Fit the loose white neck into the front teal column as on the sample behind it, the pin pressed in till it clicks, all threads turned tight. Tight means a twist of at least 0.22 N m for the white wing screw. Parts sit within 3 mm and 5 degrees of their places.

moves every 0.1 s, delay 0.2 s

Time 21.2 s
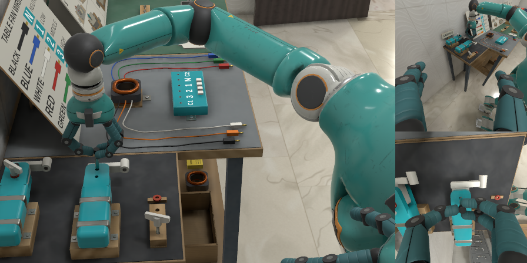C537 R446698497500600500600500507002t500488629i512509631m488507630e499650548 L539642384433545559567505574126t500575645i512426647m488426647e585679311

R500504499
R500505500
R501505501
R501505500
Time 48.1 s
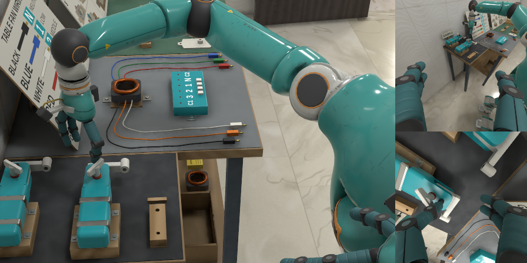C537 R441699504500600501434499575068t500458644i512543645m488543645e501643549 L539642385433545559568505574126t500575645i512426647m488426647e585679311

R490501476t500497500
R479500484t500496500
R474500496
R475500509t500498500
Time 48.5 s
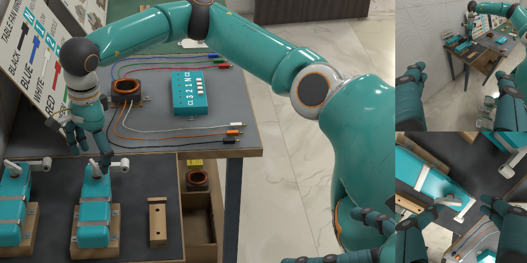C537 R442699495500600500434500575069t500458644i512543645m488543645e495650544 L539642384433545559567505574126t500575645i512426647m488426647e585679311

R486500521
R498500527t500503501
R512500523
R523500514t500505501
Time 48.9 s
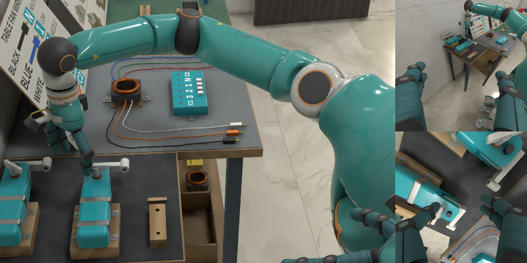C537 R434699499500600500434500575075t500452644i512543645m488543645e495650544 L538642384433545559567505574126t500575645i512426647m488426647e585679311

R527501500t500503500
R524501487
R512501478
R498500475t500497500
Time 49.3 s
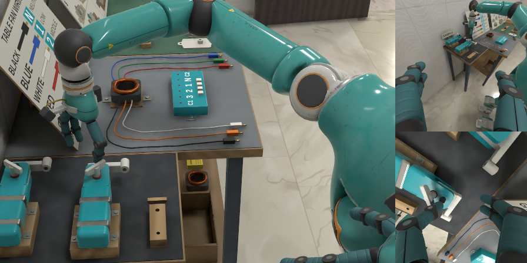C537 R442699503500600501434499575067t500459645i512543645m488543645e501644549 L539641385433545559568505574126t500575645i512426647m488426647e585679311

R488500479t500496500
R483500487
R484500495t500497500
R489500499
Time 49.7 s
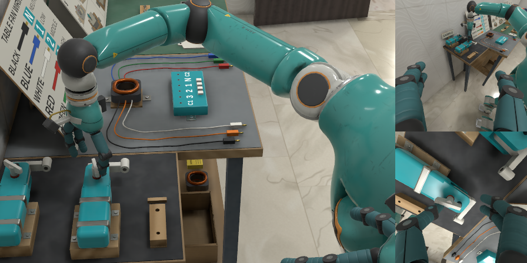C537 R441699494500600500434500575069t500457644i512543645m488543645e495651544 L539642384433545559567505574126t500575645i512426647m488426647e585679311

R496499500t500500499
R502498499
hold
Rt500501500
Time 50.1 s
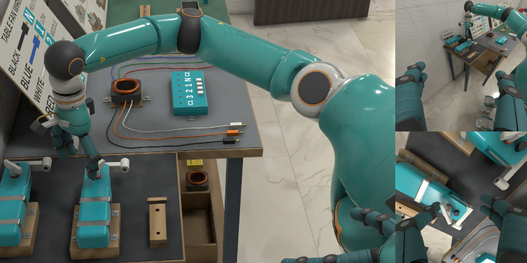C537 R438699493500600500434500575072t500454644i512543645m488543645e493652542 L539642384433545559567505574126t500575645i512426647m488426647e585679311

Rt500501501
hold
R501500500500499500500t500504496i500496494m500495494
R505501499500496500500t500505493i500495493m500495493
R508503497500492500500t500505493i500495493m500495493
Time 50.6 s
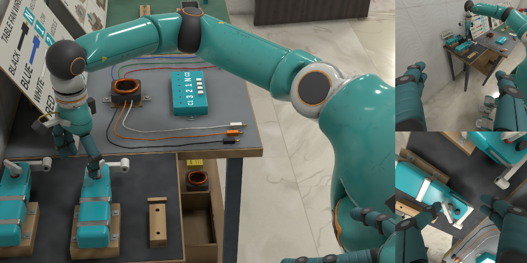C537 R439699493500600500434500575068t500456644i512542644m488542644e493652543 L539642384433545559567505574126t500575645i512426647m488426647e585679311

R509504498499490500500t500499501i500496493m500496493
R509504499499490500500i500496493m500495493
R508504500500491500500i500496494m500495494
R507504501500492500500i500495496m500495496
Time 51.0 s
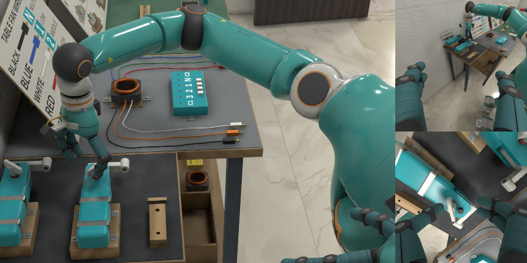C537 R442700493500600500424500566059t500458640i512535634m488534634e495651545 L539642384433545559567505574126t500575645i512426647m488426647e585679311

R505503500500494500500i500495498m500496498
R503503499i500496499m500496499
R503503498i500495500m500495500
R503504498i500495500m500495500
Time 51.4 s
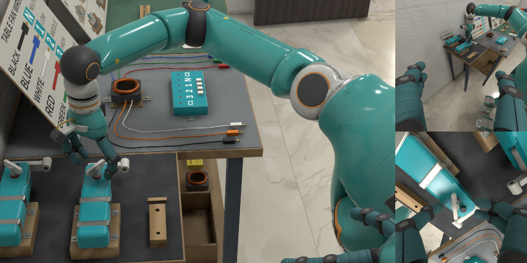C537 R444702492500600500419500559054t500458642i512529631m488529630e497650546 L539642384433545559567505574126t500575645i512426647m488426647e585679311

R503503498i500495500m500495500
R502502498i500495500m500495500
R502501498i500495500m500495500
R503501498i500495500m500495500
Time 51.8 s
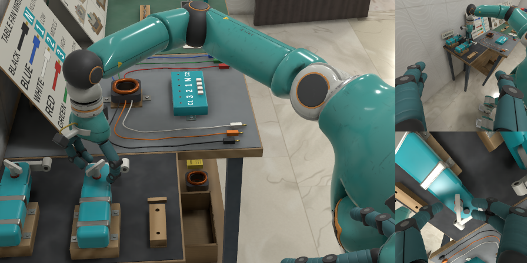C537 R446703492500600500419500559049t500458642i512524631m488523630e497650546 L539642384433545559567505574126t500575645i512426647m488426647e585679311

R503502498i500495500m500495500
R502502498i500495500m500495500
Ri500495500m500495500
Ri500495500m500495500
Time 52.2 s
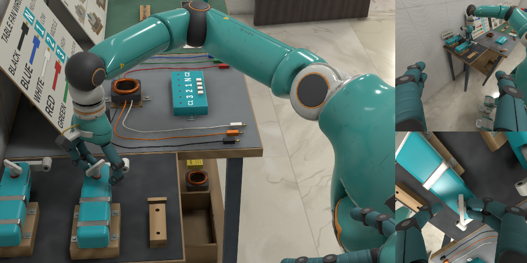C537 R447704491500600500419500559043t500458642i512518631m488517630e497650546 L539642384433545559567505574126t500575645i512426647m488426647e585679311

Ri500495500m500495500
R501500500i500495500m500495500
Ri500495500m500498500
Rt500509497i500498499m500498499
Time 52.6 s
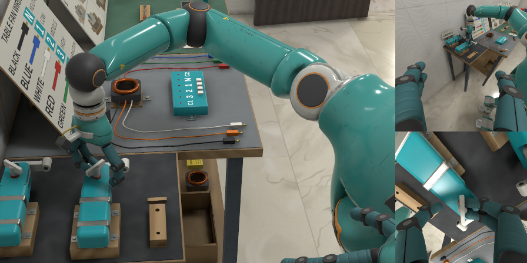C537 R447704491500600500419500559038t500458642i512512631m488512631e497650546 L538642384433545559567505574126t500575645i512426647m488426647e585679311

Rt500519487i500494496m500494496
Rt500526482i500489493m500489493
Rt500523483i500486491m500486491
R502500499500504499500t500512493
R503499498500508499500t500508496i500482491m500483492
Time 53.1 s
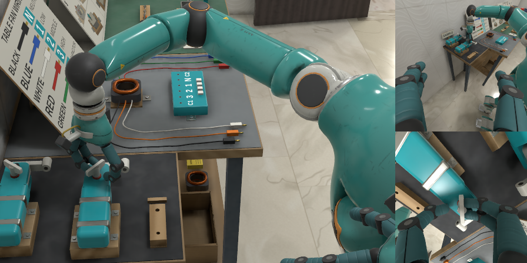C537 R446704491499600500419499559013t500480628i512510630m488509629e497650546 L538642384433545559567505574126t500575645i512426647m488426647e585679311

R503498498500516500500t500508497i500481491m500482492
R503499497500524500500t500509496i500480491m500482492
R503500497500534500500t500510494i500481489m500483490
R503501496499542499500
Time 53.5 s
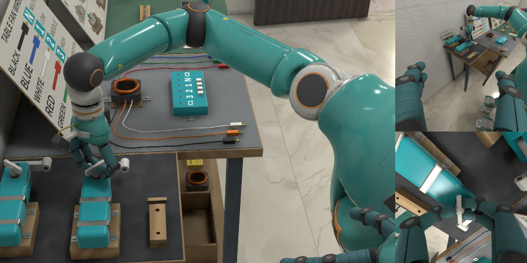C537 R446704492500600500431499573006t500483626i512507631m488506630e497650546 L538642385433545559567505574126t500575645i512426647m488426647e585679311

R503501496499546499500t500511493
R502501495500547499500
R501501495500547500500
R500501496499547500500e499497500
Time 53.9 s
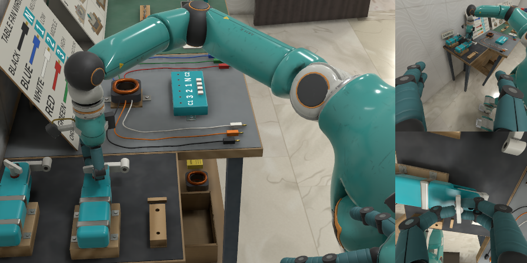C537 R446704492500600500486500599006t500483627i512506632m488505631e497650546 L539642385433545559568505574126t500575645i512426647m488426647e585679311

R499501496499547500500e499498499
R498501496499546500500e500500499
R497501497499539500500e499500499
R497501497499531500500
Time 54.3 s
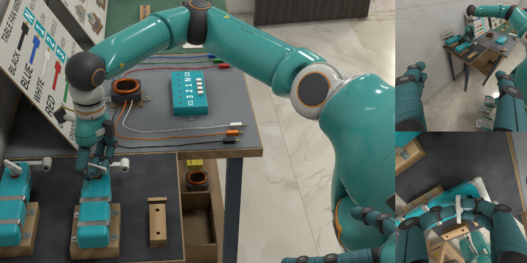C537 R447704492500600501553499585006t500483626i512506631m488505631e497649546 L539642385433545559567505574126t500575645i512426647m488426647e585679311

R496501498500528500500
R496501498500527500500
R496501499499527501500
R496501499499526501500
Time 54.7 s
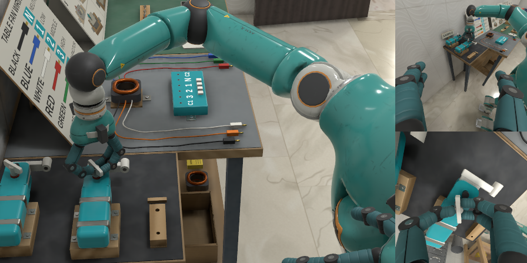C537 R447704491501600501585499552006t500482626i512506631m488505631e497649546 L539641384433545559567505574126t500575645i512426647m488426647e585679311

R495501500500526500500
R495501500500526500500
R495501500500521501500t500512494i500484489m500482488
R495501501499514501500
